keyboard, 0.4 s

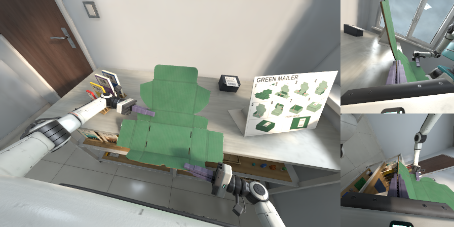R 72 531 149, -92 12 37, 8 -87 48, 3. L -92 450 392, 96 15 -25, -15 -49 -86, 2. Base. Head 11 49. Camera 1315, 0 75 66, 100 0 0

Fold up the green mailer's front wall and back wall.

R> d2 r15 w8 k15 j2 x3 L> f4 s1 i4 x2
